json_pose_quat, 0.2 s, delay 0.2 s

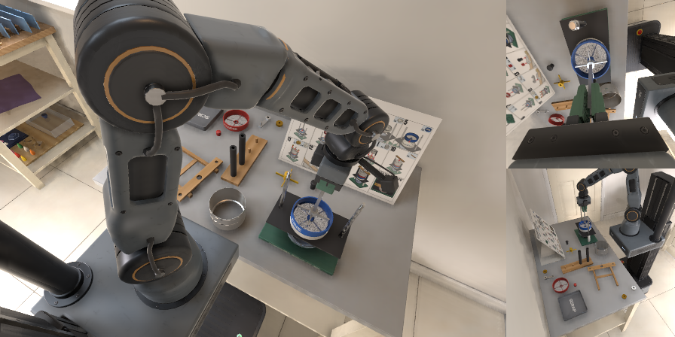R 345 -234 275, 0 0 -100, -100 3 0, 7. Base. Camera -36 -217 741, 57 25 -78, 45 -89 5
{"arm": {"position": [0.345, -0.234, 0.275], "rotation": [0.002, -0.698, 0.716, 0.000], "gripper": 0.007}, "base": [0.000, 0.000, 0.000]}

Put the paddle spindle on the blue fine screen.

{"arm": {"position": [0.345, -0.234, 0.265], "gripper": 0.000}, "base": [0.000, 0.000, -0.001]}
